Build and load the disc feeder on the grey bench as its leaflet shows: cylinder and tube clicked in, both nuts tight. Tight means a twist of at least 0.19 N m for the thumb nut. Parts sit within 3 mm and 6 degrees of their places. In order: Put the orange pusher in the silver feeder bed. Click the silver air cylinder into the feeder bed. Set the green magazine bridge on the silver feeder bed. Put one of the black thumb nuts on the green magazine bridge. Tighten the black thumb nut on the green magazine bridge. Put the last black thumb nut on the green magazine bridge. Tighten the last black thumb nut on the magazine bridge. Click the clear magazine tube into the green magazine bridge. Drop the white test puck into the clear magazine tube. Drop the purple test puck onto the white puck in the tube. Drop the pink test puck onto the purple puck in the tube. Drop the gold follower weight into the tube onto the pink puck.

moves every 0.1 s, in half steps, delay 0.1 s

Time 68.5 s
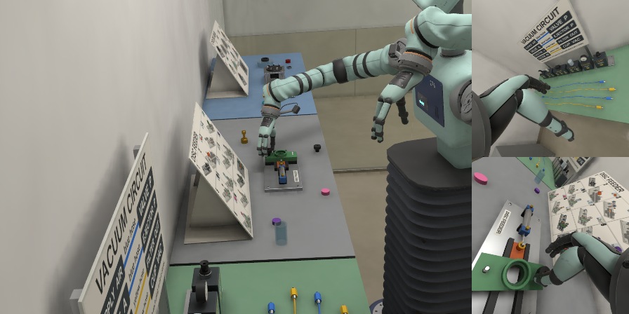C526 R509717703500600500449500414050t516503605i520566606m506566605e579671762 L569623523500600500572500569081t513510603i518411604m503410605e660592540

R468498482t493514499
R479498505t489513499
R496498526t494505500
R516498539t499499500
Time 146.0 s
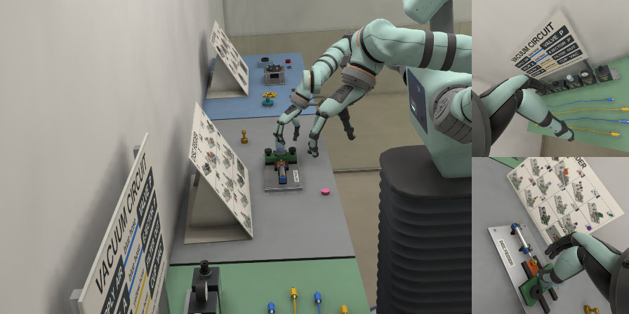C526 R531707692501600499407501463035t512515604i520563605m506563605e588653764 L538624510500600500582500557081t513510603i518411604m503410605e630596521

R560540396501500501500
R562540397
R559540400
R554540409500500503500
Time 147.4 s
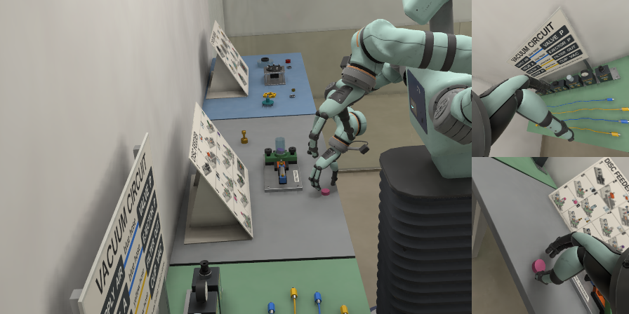C526 R552725655500600500407500463039t512513605i520565605m506565605e574683739 L538624509500600500582500557081t513510603i518411604m503410605e630596521

hold
R503496503
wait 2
R503506503
R502514504t500505500i500498501m500497500
R500516503500498500500t500507500i500496501m500495500
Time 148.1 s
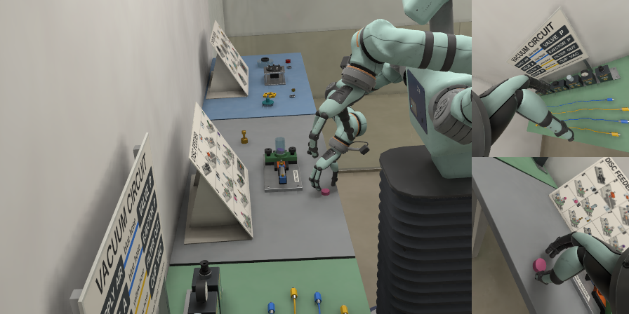C526 R552727655500600500407500463038t512514605i520565605m506564605e575684739 L538624509500600500583500557081t513510603i518411604m503410605e630596521

R500516503t500507500i500495500m500495500
R503510503t500506500i500494500m500495500
Rt500505500i500494500m500495500
R501498501t500505500i500494500m500495500
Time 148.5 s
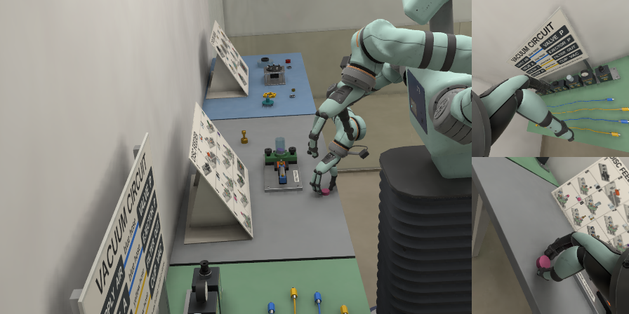C526 R552730655500600500407500462025t512522605i520559606m506559605e576685739 L538624510500600500583500557081t513510603i518411604m503410605e630596521

Rt500500499m500495500
Rt500503499i500497499m500499499
Rt501505499
hold
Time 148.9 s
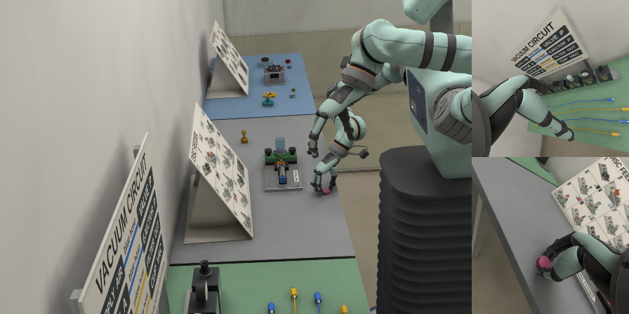C526 R552730655500600500407500462022t512522605i520556606m506556605e576685739 L538624509500600500582500557081t513510603i518411604m503410605e630596521

hold
R502486504
R496474510
R487462526
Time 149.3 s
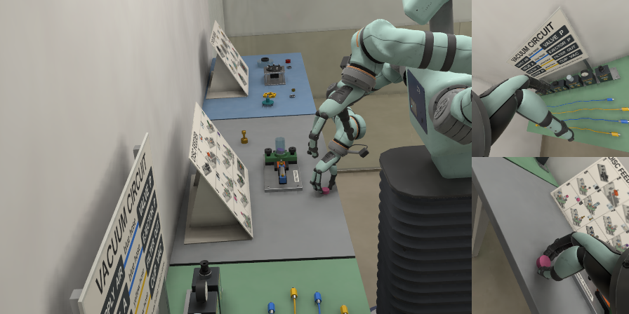C526 R552727656500600500407500462021t513523605i520557606m506557605e575683740 L538624509500600500583500557081t513510603i518411604m503410605e630596521

R477452547
R464446567
R455444583
R451446588
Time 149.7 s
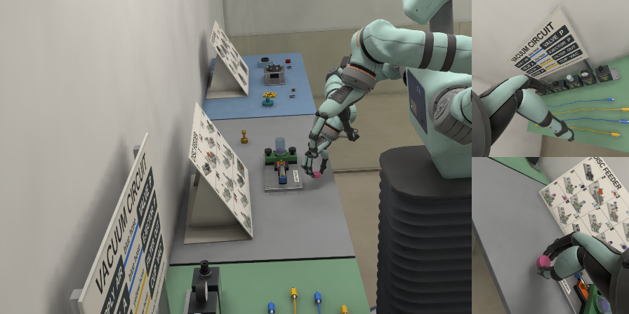C526 R544717670500600500407500462021t513523605i520557606m506557605e578669753 L538624510500600500583500557081t513510603i518411604m503410605e630596521

R450450592500502500500
R450450592
R450450592
R449454591
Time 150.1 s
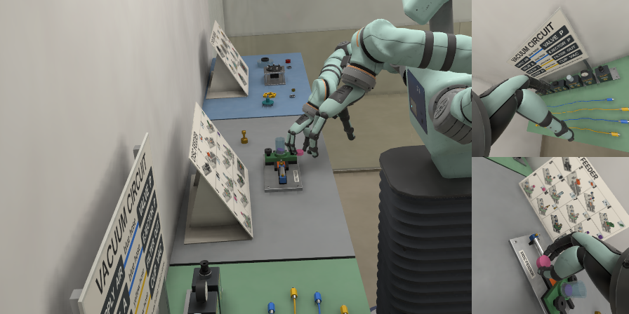C526 R534707687500600500407500463021t513523605i520557606m506557605e586655762 L538624510500600500583500557081t513510603i518411604m503410605e630596521

R449460591
R455474583
R464490567
R478506542
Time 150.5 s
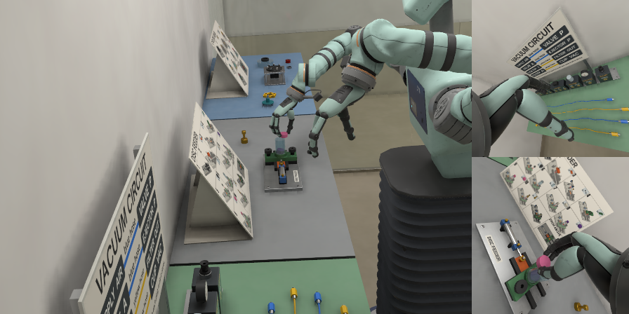C526 R523700706500600500407500463021t513523605i520557606m506557605e594643768 L538624510500600500583500557081t513510603i518411604m503410605e630596521

R493516517
R500512506
hold
R503498500
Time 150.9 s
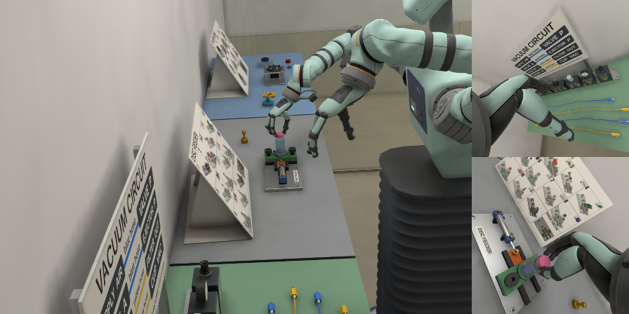C526 R521703710500600500407500463021t513523605i520557606m506557605e595643768 L538624510500600500583500557081t513510603i518411604m503410605e630596521

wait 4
R501496499
hold
hold
hold
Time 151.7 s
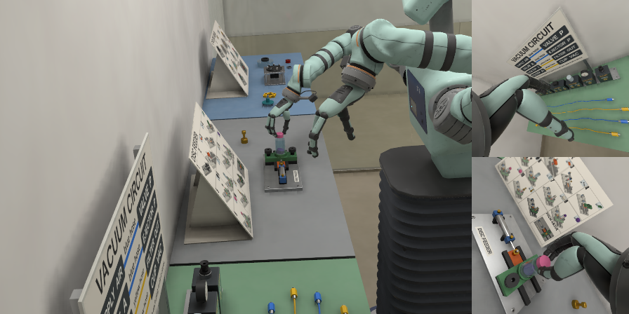C526 R521703710500600500407500463021t513523605i520557606m506557605e595643768 L538624510500600500583500557081t513510603i518411604m503410605e630596521

R503500500499500499500
R503504500498500496500
R501506501498500496500
R501504501
R503504500
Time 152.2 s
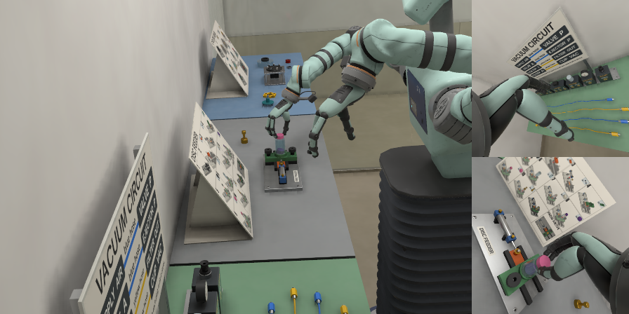C526 R521704710502600499407502463021t513523605i520557606m506557605e595644768 L538624510500600500582500557081t513510603i518411604m503410605e630596521

R503504500
R501504499
hold
R501498501
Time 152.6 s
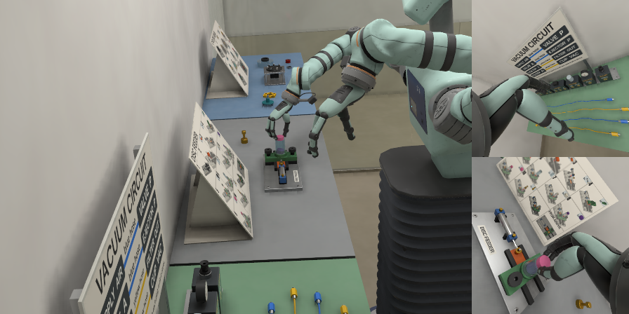C526 R521706710502600499407502463021t513523605i520557606m506557605e595645768 L538624510500600500583500557081t513510603i518411604m503410605e630596521

hold
hold
hold
Rt500502500i500498500
Rt499500500i500499500m500499500
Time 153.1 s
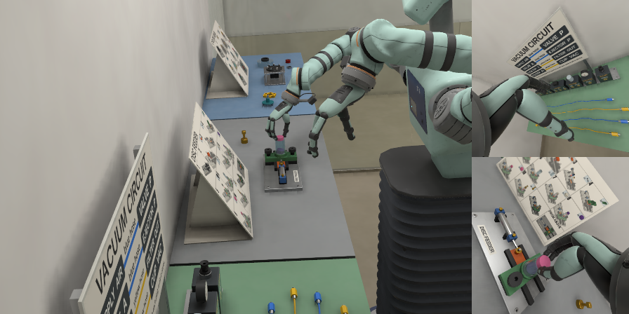C526 R521706710502600499407502463021t513523605i520557606m506557605e595645768 L538624510500600500582500557081t513510603i518411604m503410605e630596521

Rt500499500i500501500m500501500
Rt500498500i500502500m500502500
Rt501498500i500503500m500503500
Rt500497500i500503500m500504500
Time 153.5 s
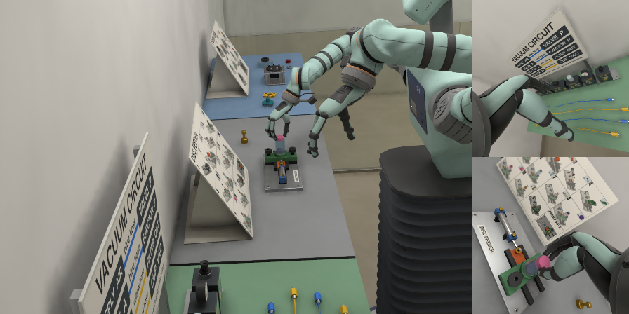C526 R521706710502600499407502463024t512521605i520558606m506557605e595645768 L538624510500600500582500557081t513510603i518411604m503410605e630596521

Rm500502500
hold
hold
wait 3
R499486504t500501499i500498499m499499500
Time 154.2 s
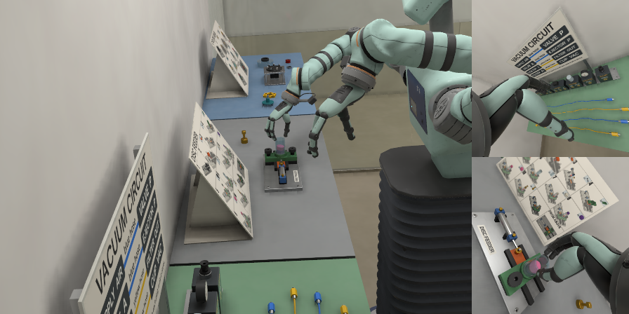C526 R521706710502600499407502463030t512518605i520561606m506560605e595645768 L538624510500600500583500557081t513510603i518411604m503410605e630596521

R494478513500502500500
R480482538500508500500i500499500
R464490564500514500500
R451502585500516500500e500494500
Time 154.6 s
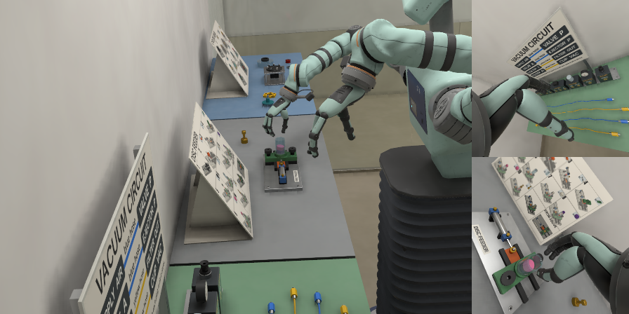C526 R518703714502600499406502465027t512519604i520559605m505560605e595643768 L538624510500600500582500557081t513510603i518411604m503410605e630596521

R443512597501518501500
R442518601503520503500
R442522601503520503500
R442524601503520503500
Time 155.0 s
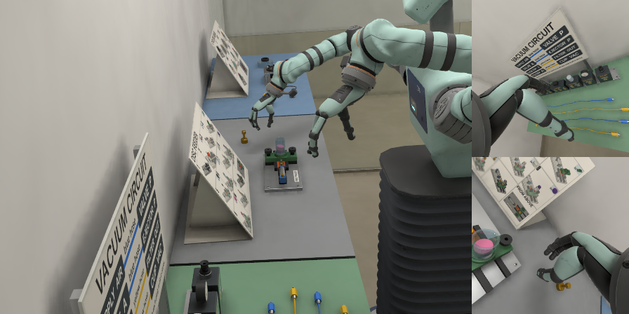C526 R505706737502600499402502480027t512519604i520559605m505560605e593645767 L538624510500600500583500557081t513510603i518411604m503410605e630596521

R442526598503520503500
R450528587500518503500
R460528569501514501500
R476524545503510503500
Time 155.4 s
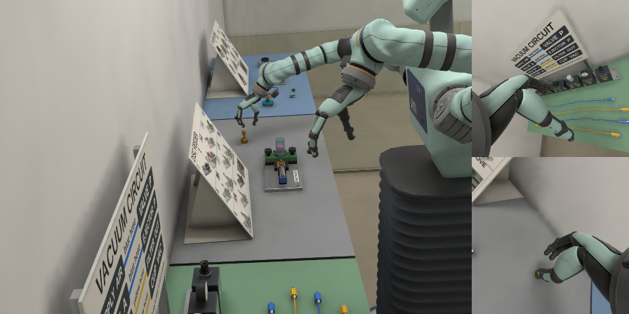C526 R492713757501600498400501493027t512519604i520559605m505560605e585653762 L538624510500600500583500556081t513510603i518411604m503410605e630596521

R487518523503506503500
R496510510
hold
hold
